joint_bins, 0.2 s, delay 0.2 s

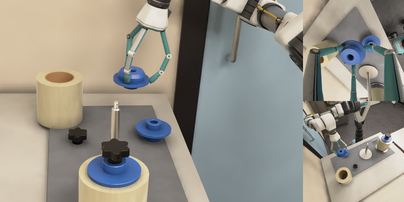R joints 140 94 -114 112 -91 99 83, 426 -457 999, 22 -2 -98, -41 91 -11, 76, tips 0 -44 199, 38 22 199, -39 23 199. Torso joints 288. Base. Camera 604 780 1524, -16 -89 -43, -99 15 7

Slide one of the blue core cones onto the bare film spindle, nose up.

139 103 117 129 141 120 150 90 128 128 128 128 128 128 128 128 128 128 128 128 128
